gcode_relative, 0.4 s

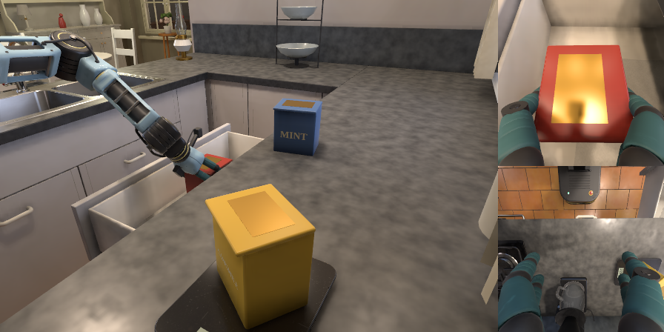R 475 14 1196, 0 0 -100, 0 100 0, 112, tips 19 -66 131, 19 66 131, -19 66 131, -19 -66 131. L 290 669 830, 0 61 -79, 100 0 0, 95, tips 19 59 131, 19 -52 133, -19 -51 133, -19 52 134. Camera 834 44 1283, -47 75 -46, 85 52 -2

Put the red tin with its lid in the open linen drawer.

T1 G91 G1 X0.0 Y0.1 Z0.0
T2 G91 G1 X-1.1 Y3.1 Z-8.9 A0.0 B0.0 C0.0 S79.6
